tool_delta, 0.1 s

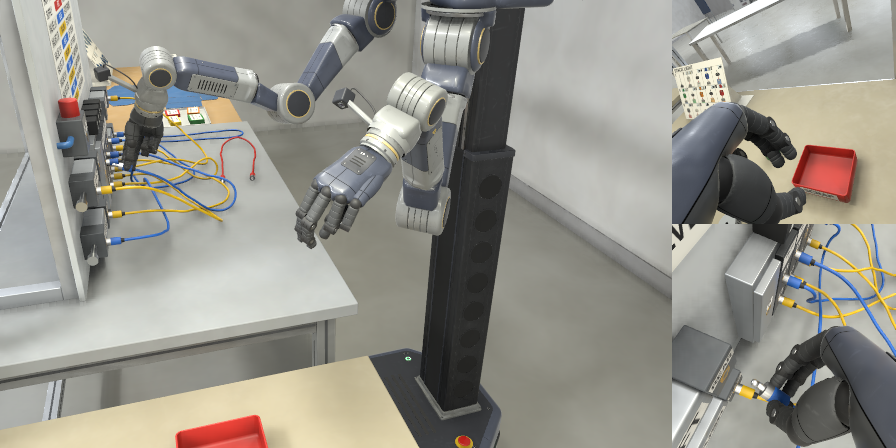R -454 468 1213, -25 89 -38, -29 31 91, 9, tips 16 37 123, 23 61 125, 6 60 124, -10 43 56, -22 42 51. L -24 390 746, -33 94 -2, 55 21 81, 27, tips 15 -26 124, 23 -68 125, 6 -68 126, -10 -41 66, -22 -39 60. Base. Camera 1492, 0 45 89, 100 -1 0

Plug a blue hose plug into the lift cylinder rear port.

R507498502500495501491t502521491i499489496m499488494r500500500l501499500 L500500500 B500500500
